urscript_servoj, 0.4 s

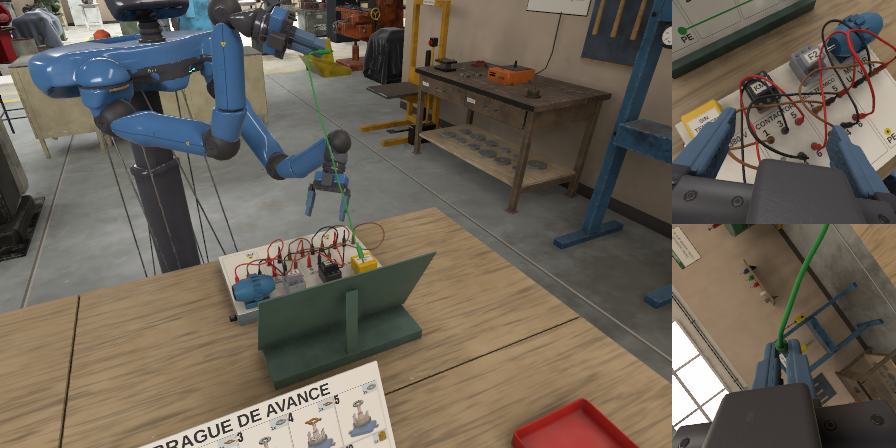R joints -10 79 95 22 -106 108, 678 -26 683, 78 51 -36, -47 10 -88, 11. L joints -8 42 83 36 -105 -52, 658 2 216, 15 -60 -79, -97 -24 0, 94. Torso joints 679. Base. Camera 1288 -907 846, -47 72 -51, 84 54 -2
servoj([-0.1780, 1.3804, 1.6645, 0.3867, -1.8477, 1.8794]) # right
rq_move(226) # right
servoj([-0.1458, 0.7339, 1.4544, 0.6343, -1.8408, -0.8999]) # left
rq_move(0) # left
set_torso([0.679])
set_base([0.000, 0.000, 0.0000])

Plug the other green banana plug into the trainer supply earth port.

servoj([-0.1709, 1.3777, 1.6418, 0.3922, -1.8286, 1.8726]) # right
rq_move(255) # right
servoj([-0.1464, 0.7458, 1.4196, 0.6312, -1.8269, -0.9103]) # left
set_base([-0.071, 0.011, 0.0023])
